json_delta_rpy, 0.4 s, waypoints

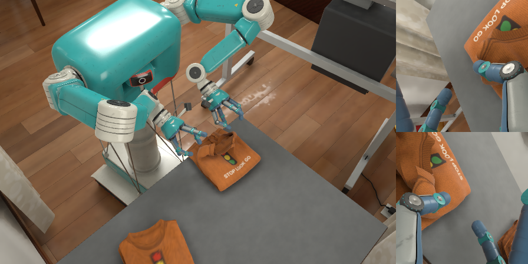R 427 -92 879, 88 8 -47, 13 -99 8, 40, tips 0 -27 123, 95 0 110, 0 27 123, -98 0 106. L 470 74 881, 87 -11 -47, -20 -97 -14, 40, tips 0 27 123, 96 0 108, 0 -27 123, -92 0 112. Base. Camera 836 -577 1841, -37 46 -81, 78 63 0

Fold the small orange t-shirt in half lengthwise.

{"right": {"position": {"x": -26.3, "y": -2.7, "z": 5.6}, "rotation": {"roll": -0.7, "pitch": 14.3, "yaw": -4.4}, "thumb": {"thumb_x": 0.0, "thumb_y": 0.2, "thumb_z": 0.0}, "index": {"index_x": 1.6, "index_y": 0.0, "index_z": -1.7}, "middle": {"middle_x": 0.0, "middle_y": -0.1, "middle_z": 0.0}, "ring": {"ring_x": 2.4, "ring_y": 0.0, "ring_z": 2.4}}, "left": {"position": {"x": -25.4, "y": 12.8, "z": 6.9}, "rotation": {"roll": -0.2, "pitch": 9.3, "yaw": -2.0}, "thumb": {"thumb_x": 0.0, "thumb_y": 0.6, "thumb_z": 0.3}, "index": {"index_x": 0.3, "index_y": 0.0, "index_z": -0.3}, "middle": {"middle_x": 0.0, "middle_y": 0.1, "middle_z": 0.0}, "ring": {"ring_x": -3.9, "ring_y": 0.0, "ring_z": -4.0}}, "base": {"forward": 0.2, "left": 0.0, "turn_left": 0.0}}
